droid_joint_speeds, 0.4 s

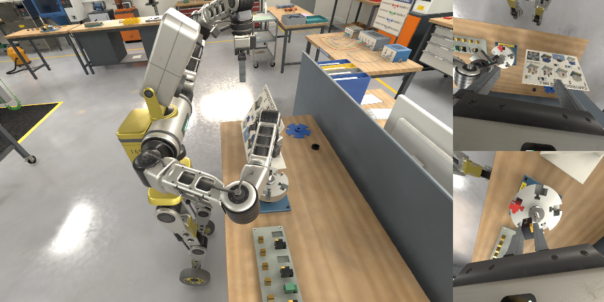R joints 92 30 -80 104 -85 100 -60, 409 -88 1097, 0 -1 -100, 71 71 -1, 20. L joints 158 20 -114 79 150 -107 55, 329 89 1393, 0 0 -100, 0 100 0, 110. Torso joints 485. Base. Camera 325 -647 1688, -8 74 -67, 100 4 -7

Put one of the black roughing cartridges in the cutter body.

[-0.02, -0.45, -0.08, -0.17, -0.06, -0.11, 1.07, 1.00, 0.00, 0.00, 0.00, 0.00, 0.00, 0.00, 0.00, 0.00, 0.000, 0.000, 0.000, 0.000]
